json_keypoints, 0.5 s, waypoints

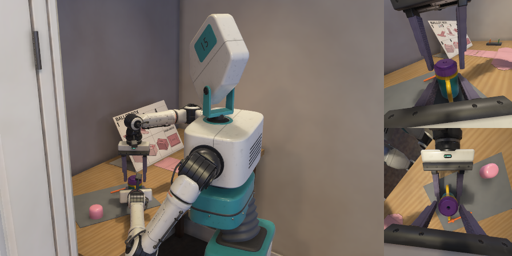R 481 -143 107, 0 0 -100, 93 38 0, 71. L 482 -143 55, 49 -82 -30, -86 -52 0, 58. Base. Camera -332 1264 913, 34 -88 -33, -93 -37 2
{"right": {"points": [480.6, -143.3, 227.5, 438.5, -160.5, 107.5, 522.7, -126.4, 107.5]}, "left": {"points": [422.6, -45.2, 91.4, 448.5, -163.2, 55.0, 514.9, -123.0, 54.9]}, "base": [0.0, 0.0, 0.000]}

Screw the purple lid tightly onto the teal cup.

{"right": {"points": [480.3, -143.1, 227.5, 467.5, -165.0, 107.5, 493.4, -121.2, 107.5]}, "left": {"points": [422.5, -45.2, 91.2, 452.6, -160.7, 55.0, 510.7, -125.5, 54.9]}, "base": [-0.1, 0.0, 0.000]}
